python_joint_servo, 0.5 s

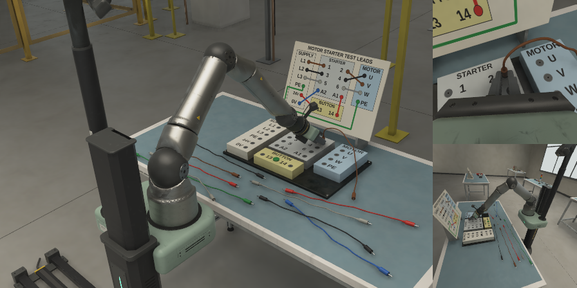R joints -17 50 -23 99 -4 -11 28, 732 -46 908, 70 -19 -69, -26 -97 0, 12. Torso joints 565. Base. Camera -710 -1002 1888, 60 63 -49, 70 -71 -7
arm.servo_j([-0.288, 0.880, -0.402, 1.728, -0.070, -0.197, 0.483])
arm.gripper.move(0.012)
torso.move(0.565)
base.move(0.000, 0.000, 0.000)

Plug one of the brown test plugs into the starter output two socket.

arm.servo_j([-0.284, 0.878, -0.399, 1.730, -0.072, -0.198, 0.482])
arm.gripper.move(0.029)
